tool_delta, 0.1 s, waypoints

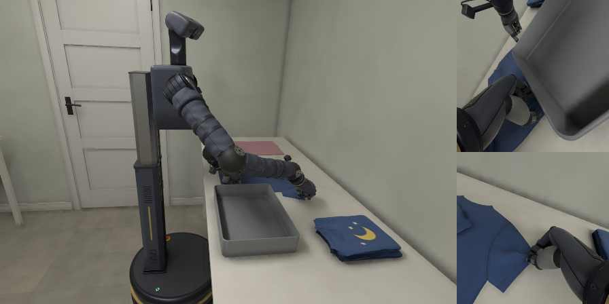R 367 576 991, -4 93 38, 99 0 12, 0, tips 16 39 126, 16 52 126, 6 45 63, -10 43 56, -22 42 50. L 39 576 1025, 0 99 17, -100 0 2, 17, tips 14 -24 124, 15 -69 125, 6 -44 74, -10 -40 66, -21 -39 59. Base. Camera 592, 1 35 94, 100 -4 0

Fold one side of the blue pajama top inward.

R500500500501499500500t503536482i507468482m500500500r500500499l501501500 L500497502500500500495t501496500i500504500m500500500r500500500l500500499 B500500500
